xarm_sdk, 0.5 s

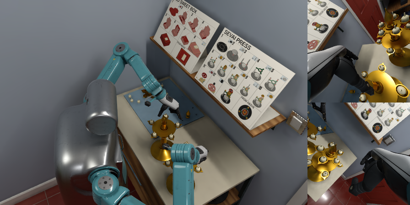R 428 -203 418, 0 0 -100, 90 44 0, 31, tips 16 15 107, 16 78 107, 6 43 74. L 422 137 345, 0 0 -100, -92 39 0, 69, tips 15 12 123, 16 -101 125, 6 -44 74. Base. Camera 137 -717 1347, 16 69 -71, 97 -23 -1
right.set_servo_cartesian([427.9, -203.2, 417.7, -180.0, 0.2, 116.1])
right.set_gripper_position(271)
right.move_thumb(15.6, 15.2, 107.2)
right.move_index(15.9, 78.3, 107.2)
right.move_middle(6.2, 43.3, 74.1)
left.set_servo_cartesian([421.9, 137.2, 344.9, 179.9, 0.1, -113.2])
left.set_gripper_position(614)
left.move_thumb(15.2, 11.9, 123.1)
left.move_index(15.8, -101.4, 125.1)
left.move_middle(6.1, -43.5, 74.3)
base.move(0.0, 0.0, 0.0)

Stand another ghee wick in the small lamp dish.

right.set_servo_cartesian([427.9, -203.0, 417.8, -180.0, 0.2, 116.1])
right.set_gripper_position(268)
right.move_thumb(15.7, 15.2, 107.2)
right.move_index(15.9, 78.3, 106.7)
right.move_middle(6.2, 43.2, 73.9)
left.set_servo_cartesian([425.2, 224.9, 300.7, 179.9, 0.0, -95.3])
left.set_gripper_position(465)
left.move_thumb(15.4, -1.9, 124.1)
left.move_index(15.2, -93.2, 125.0)
left.move_middle(6.6, -43.5, 74.7)
